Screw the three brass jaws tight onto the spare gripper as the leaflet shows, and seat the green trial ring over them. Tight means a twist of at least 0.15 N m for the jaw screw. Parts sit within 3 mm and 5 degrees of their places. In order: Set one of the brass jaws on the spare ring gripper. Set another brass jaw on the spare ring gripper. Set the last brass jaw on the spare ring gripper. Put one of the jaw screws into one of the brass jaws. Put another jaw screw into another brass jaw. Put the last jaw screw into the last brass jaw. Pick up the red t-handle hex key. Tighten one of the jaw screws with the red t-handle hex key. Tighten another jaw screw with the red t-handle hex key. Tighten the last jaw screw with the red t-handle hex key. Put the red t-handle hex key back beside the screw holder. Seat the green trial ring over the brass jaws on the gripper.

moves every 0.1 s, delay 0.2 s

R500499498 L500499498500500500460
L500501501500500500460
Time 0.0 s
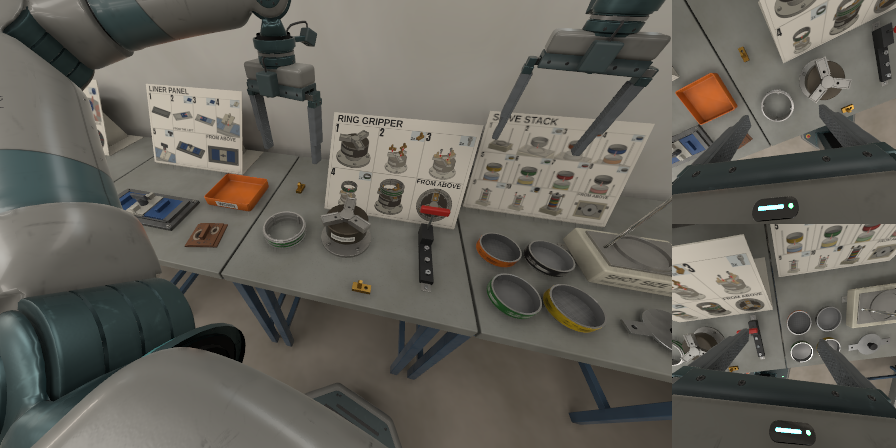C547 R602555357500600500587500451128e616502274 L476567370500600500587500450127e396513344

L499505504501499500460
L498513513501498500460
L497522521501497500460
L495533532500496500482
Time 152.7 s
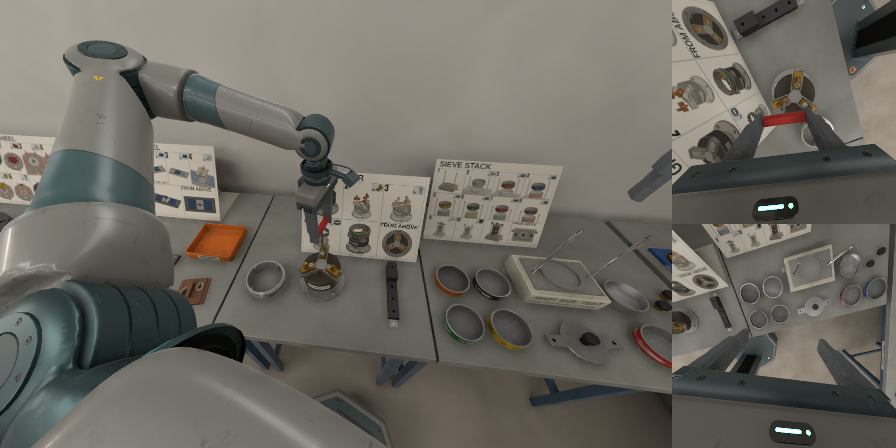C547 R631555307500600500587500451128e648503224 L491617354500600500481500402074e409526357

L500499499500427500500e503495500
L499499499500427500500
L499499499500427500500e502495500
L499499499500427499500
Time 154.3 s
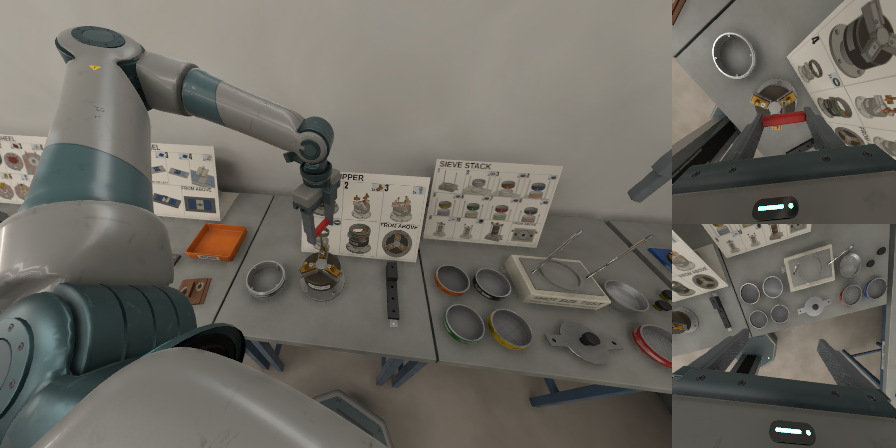C547 R631555307500600500587500451128e648503224 L491619354500600500562500579074e410525357

L500501500500573500500
L500501500500574500500e501506502
L500501500500574500500
L500501500500575500500e501502501
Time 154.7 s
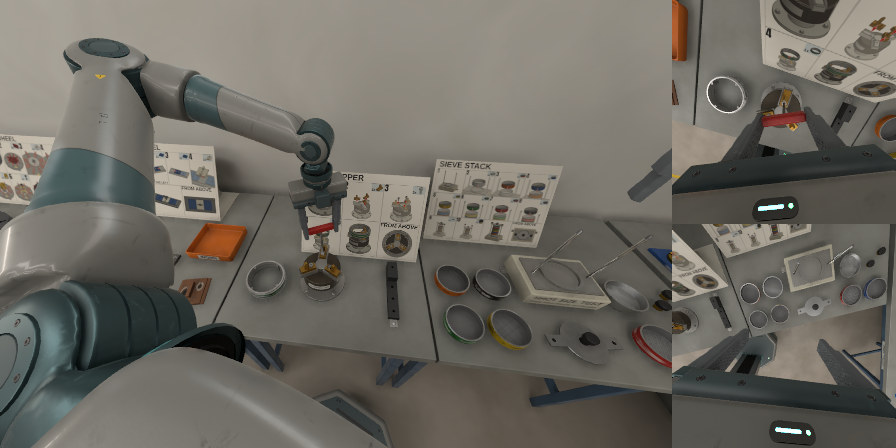C547 R631555307500600500587500451128e648503225 L491619354500600500600500503074e409527357

L500501499501575500500
L500501499501575500500
L500501499501575500500e501505502
L500501499500574500500
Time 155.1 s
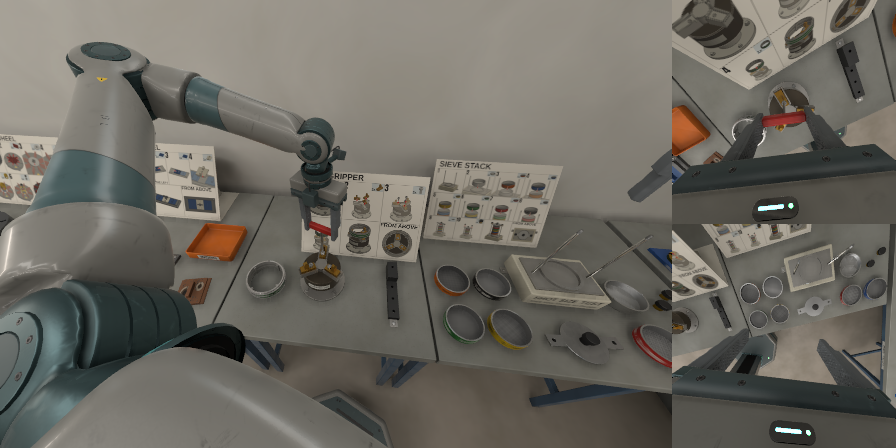C547 R631555307500600500587500451128e648503225 L491619354500600500569500428074e409528358

L500501499500574500500e500501501
L500501499500574500500
L500501499500575500500
L500501499501575500500e499503501
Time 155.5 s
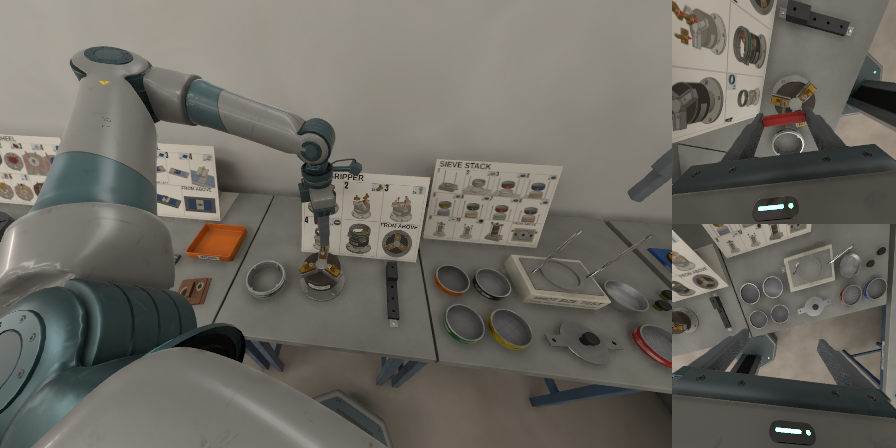C547 R631555307500600500587500451128e648503225 L491619354500600500493500400074e409529358

L500501499500575499500
L499501499500575499500
L499501499500574499500e499503500
L499501499501574499500
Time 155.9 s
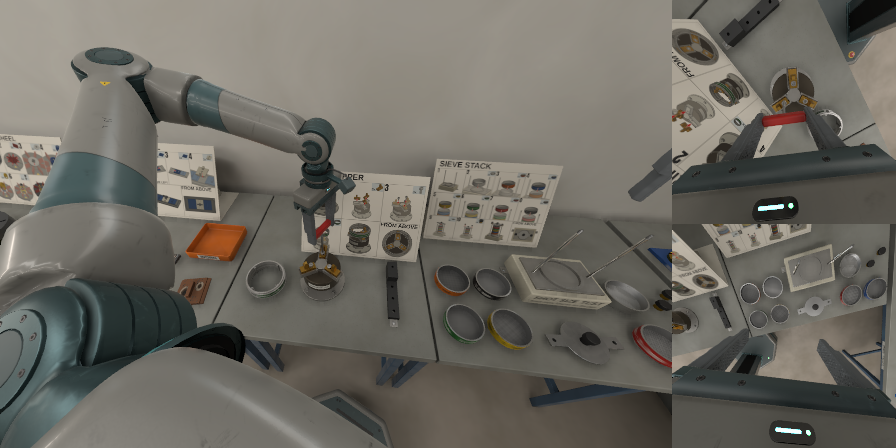C547 R631555307500600500587500451128e648503225 L491619354499600500421499439074e409530358

L499501499501574500500
L500501499501575500500
L500501499500575500500e502504502
L499501499500575500500
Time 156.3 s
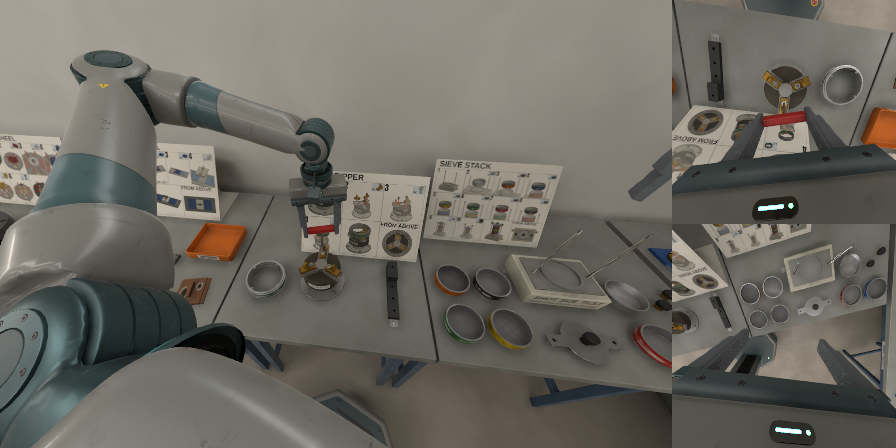C547 R631555307500600500587500451128e648503225 L491619354500600500400500506074e408531358

L499501499500575500500e500502501
L499501499500571500500
L499501499500551500500
L499501499500529500500
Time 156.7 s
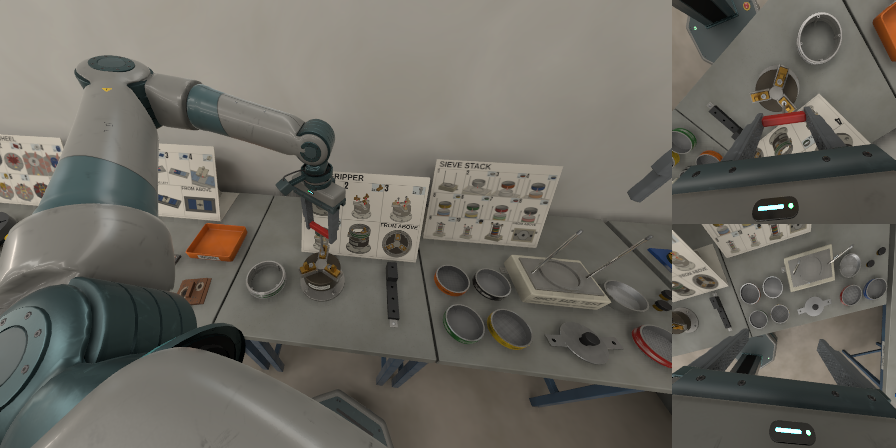C547 R631555307500600500587500451128e648503225 L491619354500600500438500579074e408532358

hold
hold
hold
hold
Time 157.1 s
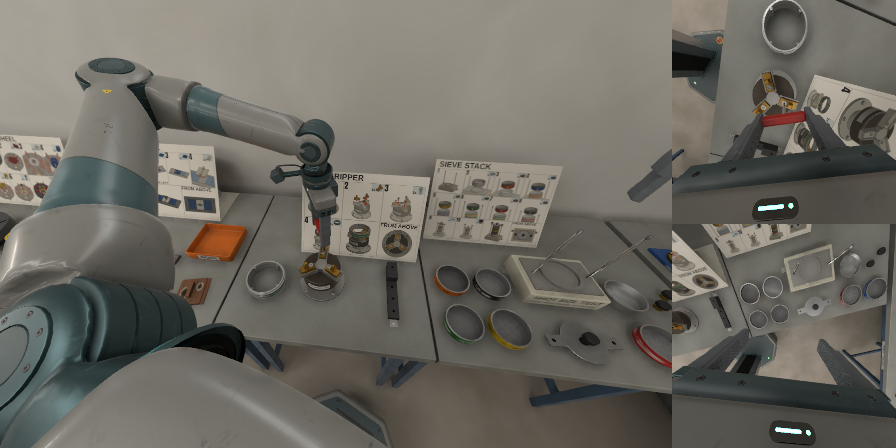C547 R631555307500600500587500451128e648503224 L491619354500600500469500595074e408533358

L500496499500494500500
L500493499500485500500
L500492499500467499500e501492498
L500494499500449499500
